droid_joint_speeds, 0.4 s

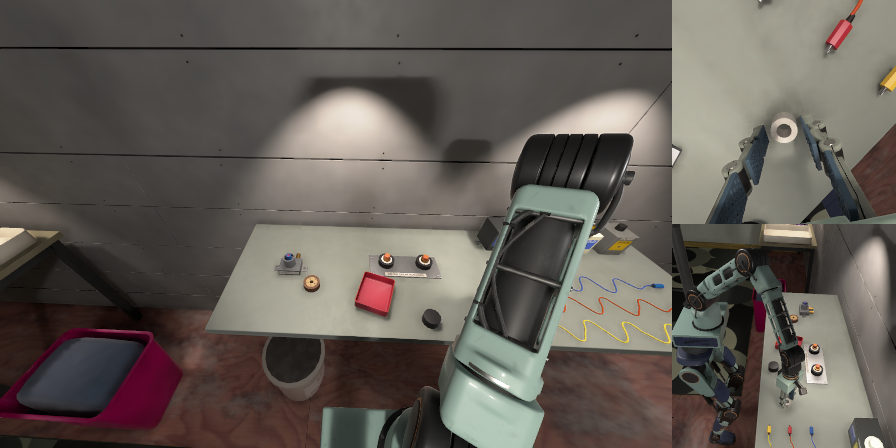R joints 27 43 -20 98 21 43 -16, 415 -343 37, 0 1 -100, -66 -75 -1, 44. Torso joints 401. Base. Camera 5 138 686, 76 3 -65, 3 -100 0

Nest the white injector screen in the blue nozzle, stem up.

[0.00, 0.00, 0.00, 0.00, 0.00, 0.00, 0.00, 0.87, 0.000, 0.000, 0.000, 0.000]
